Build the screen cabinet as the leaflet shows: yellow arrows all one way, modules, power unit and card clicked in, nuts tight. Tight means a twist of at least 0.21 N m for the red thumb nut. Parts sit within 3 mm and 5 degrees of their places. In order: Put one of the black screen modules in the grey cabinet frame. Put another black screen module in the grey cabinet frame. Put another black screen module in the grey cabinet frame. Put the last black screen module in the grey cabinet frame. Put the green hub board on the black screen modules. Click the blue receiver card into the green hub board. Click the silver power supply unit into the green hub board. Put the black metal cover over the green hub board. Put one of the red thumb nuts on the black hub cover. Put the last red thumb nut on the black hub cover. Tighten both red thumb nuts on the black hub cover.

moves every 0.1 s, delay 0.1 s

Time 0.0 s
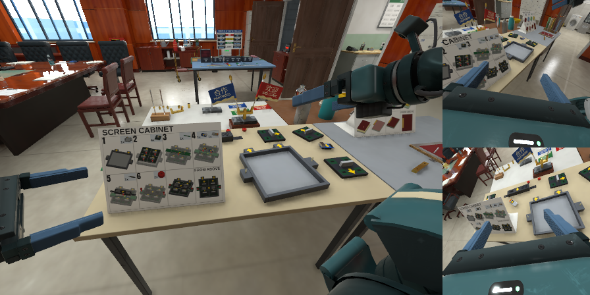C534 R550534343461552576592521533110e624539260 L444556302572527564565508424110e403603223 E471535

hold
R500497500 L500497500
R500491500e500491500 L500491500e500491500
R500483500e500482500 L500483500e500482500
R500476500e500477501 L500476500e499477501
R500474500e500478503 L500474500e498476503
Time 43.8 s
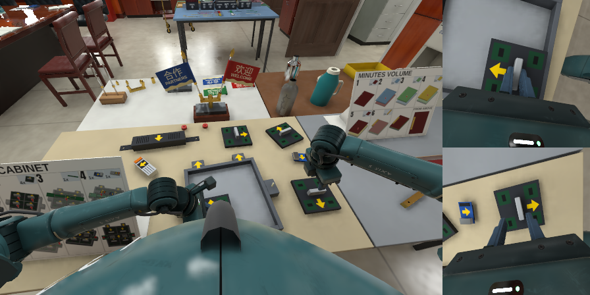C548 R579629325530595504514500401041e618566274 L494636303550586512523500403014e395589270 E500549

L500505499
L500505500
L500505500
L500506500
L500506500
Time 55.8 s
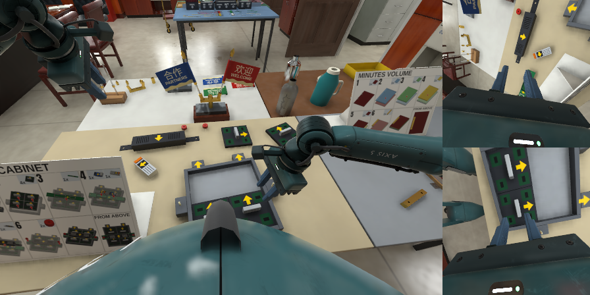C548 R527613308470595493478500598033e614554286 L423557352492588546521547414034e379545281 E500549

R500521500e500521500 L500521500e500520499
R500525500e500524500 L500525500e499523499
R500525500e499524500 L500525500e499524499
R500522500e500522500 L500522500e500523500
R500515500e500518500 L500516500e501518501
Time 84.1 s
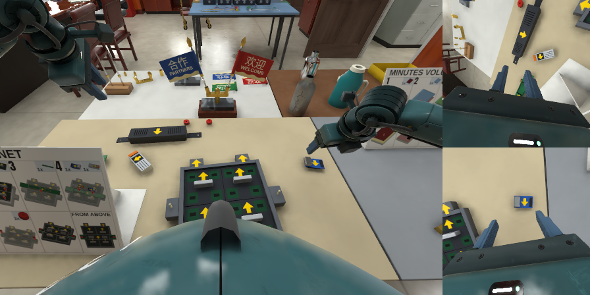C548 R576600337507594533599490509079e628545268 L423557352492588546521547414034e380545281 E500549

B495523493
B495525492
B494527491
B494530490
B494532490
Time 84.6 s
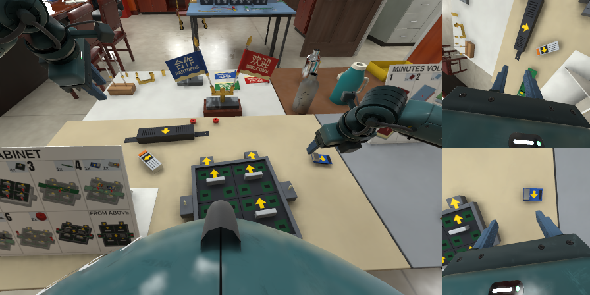C548 R576600337507594533599490509079e628545269 L423557352492588546521547414034e380545281 E500549

B493533490
B493534489
B492536488
B492538488
B492539488
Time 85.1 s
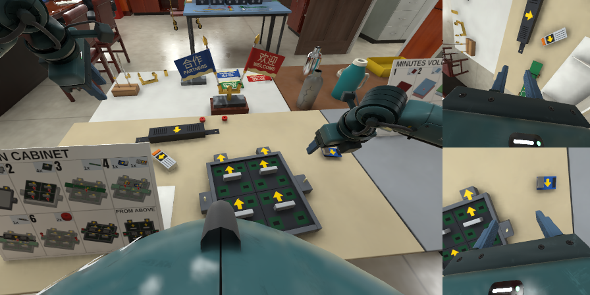C548 R576601337507594533599490509079e629545269 L423557352492588546521547414034e380545281 E500549

B492539488
B492539487
B492540487
B492540487
B492540488
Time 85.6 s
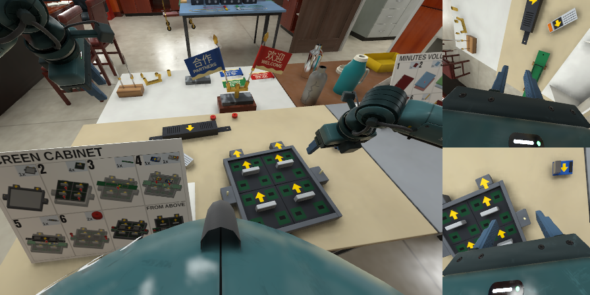C548 R576600337507594533599490509079e629545269 L423557352492588546521547414034e381545281 E500549

B492540488
B492539488
B492538488
B492537488
B493535488
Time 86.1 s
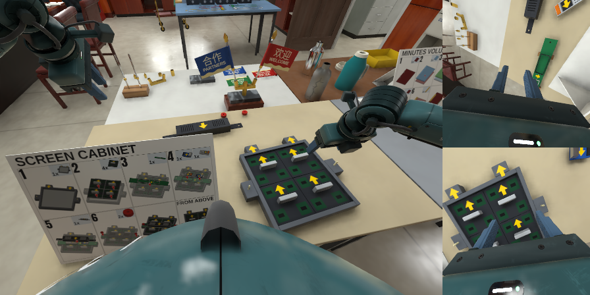C548 R576600337507594533599490509079e629545269 L423557352492588546521547414034e381545281 E500549

B493534489
B494532490
B494531490
B494528491
B494526492
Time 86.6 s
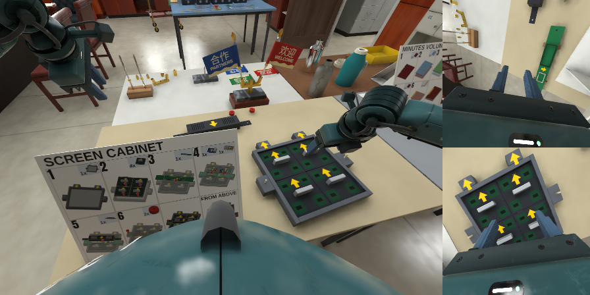C548 R576600337507594533599490509079e629545269 L423557352492588546521547414034e380545281 E500549

B495524493
B496522493
B496519494
B496516495
B497513496
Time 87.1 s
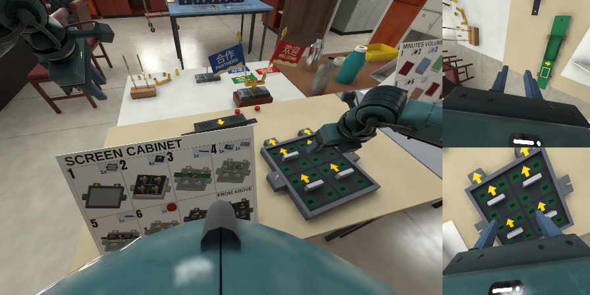C548 R576600337507594533599490509079e628545268 L423557352492588546521547414034e380545281 E500549

B498510496
B499507497
B499504499
hold
hold
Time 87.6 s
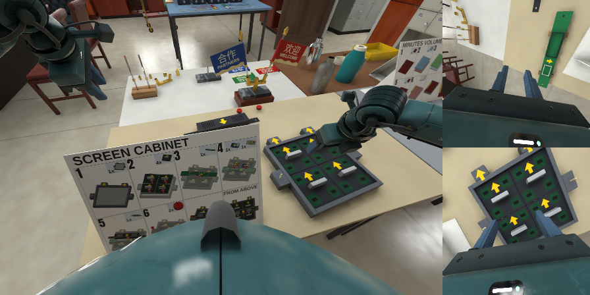C548 R576600337507594533599490509079e627545268 L423557352492588546521547414034e379545281 E500549

hold
hold
hold
L490502489494499493500
L480505477487498485500
L474506469481496478500
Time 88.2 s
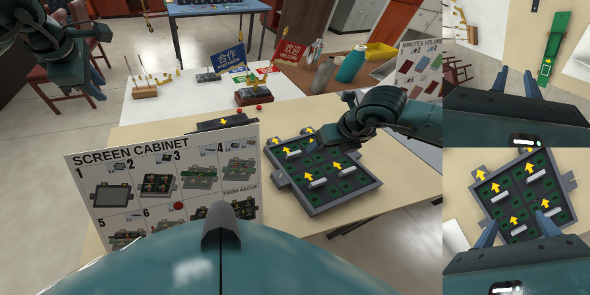C548 R576601337507594533599490509079e627545268 L421558351495590543523543413034e377545279 E500549

L474505468478496476540
L477503472481497480540
L482502478487498486540
L490501487493499493540
L497500496497499498532
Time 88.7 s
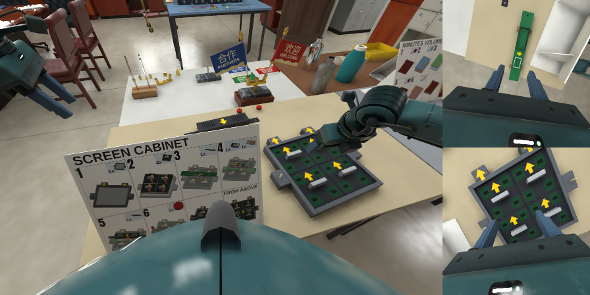C548 R576600337507594533599490509079e627545268 L409560336528595514536503407053e370544266 E500549

L500500500
L500500500500500500500
hold
hold
hold
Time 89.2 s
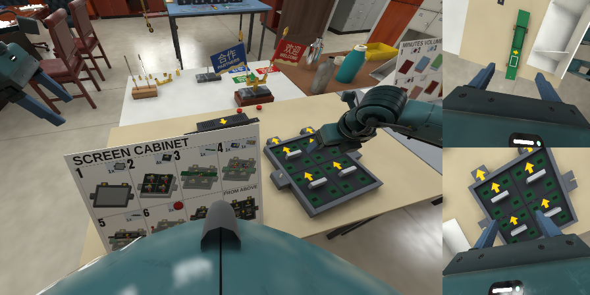C548 R576600337507594533599490509079e627545268 L408560334530595512537500407085e370544265 E500549

hold
Le498493497
Le496487493
Le496485493
Le497488495
Le497490495
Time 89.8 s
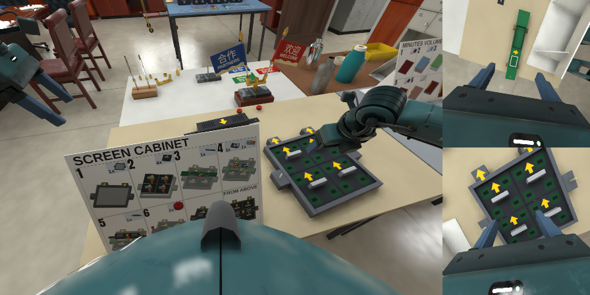C548 R576601337507594533599490509079e627545268 L408560335530595512537500407085e369540264 E500549

Le498490496
L500500500
Re500499501 Le499494497
hold
hold
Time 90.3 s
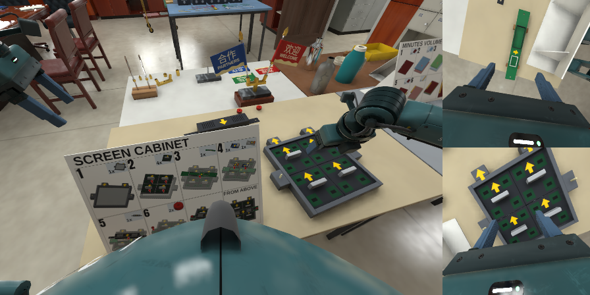C548 R576600337507594533599490509079e627544268 L408560335530595512537500407085e368535262 E500549

L500500500
hold
L501502502499497499500
L507510508496487498500
L513518514493476497500
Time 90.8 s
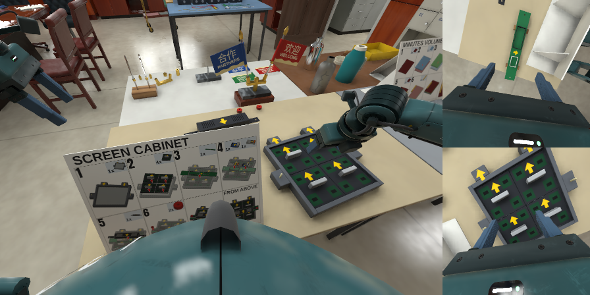C548 R576600337507594533599490509079e627544268 L408560335530595512541498409085e368535262 E500549

L515521517491469497500
L514520517489466496500
L513519516489466496500
L513518514490466496500
L512518513490466497500
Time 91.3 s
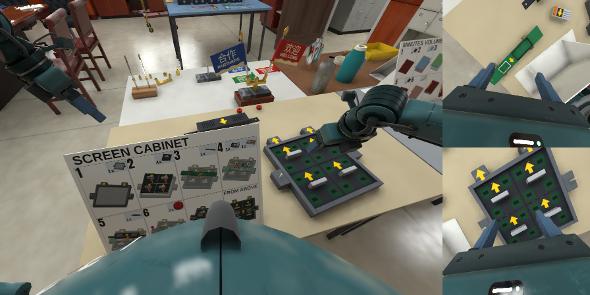C548 R576600337507594533599490509079e627544268 L416571344530595511583480448085e371537269 E500549

L510518511490465496500
L509519510490465496500
L506520507489466496500
L504521504489466496500
L501521501490465496500e499502498
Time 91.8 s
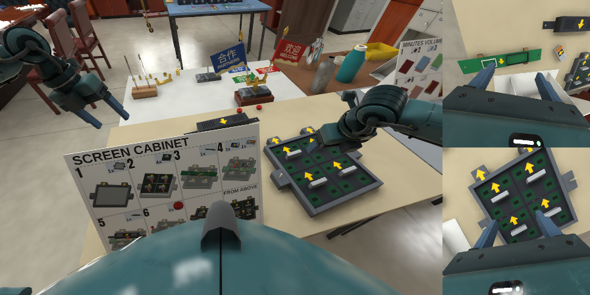C548 R576600337507594533599490509079e627544268 L421581349530595511594468513085e374540274 E500549

L498521496490465496500e497500495
L495520493490466496500
L492519490489466496500
L491518488489466496500
L490517487489466496500
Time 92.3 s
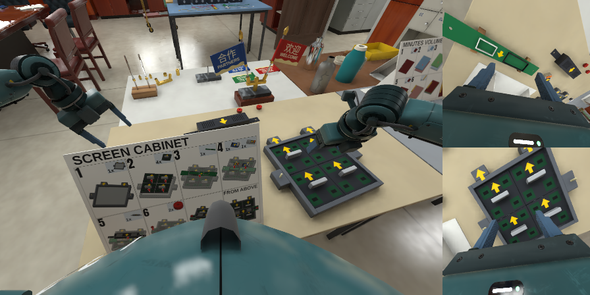C548 R576600337507594533599490509079e627544268 L418592346530595512563471572085e372542271 E500549

L489516486489466496500
L488516485489466497500
L487518485489465497500
L487519484489465496500
L487521484490467496500
